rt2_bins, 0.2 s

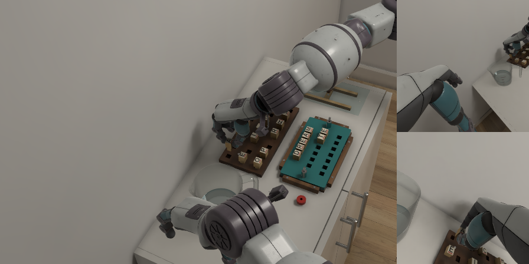R 782 194 82, 8 2 -100, 98 20 8, 3, tips 21 42 153, 24 75 155, 8 55 89. L 537 571 307, 0 1 -100, -100 0 0, 119, tips 22 14 152, 30 -130 154, 6 -130 154. Camera 138 923 1242, 48 -45 -75, -76 -64 -9

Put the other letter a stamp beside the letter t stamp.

0 104 106 137 128 128 126 255 128 129 128 127 126 128 129 128 125 128 128 128 128 128 128 0 128 128 128 128 128 128 128 128 128
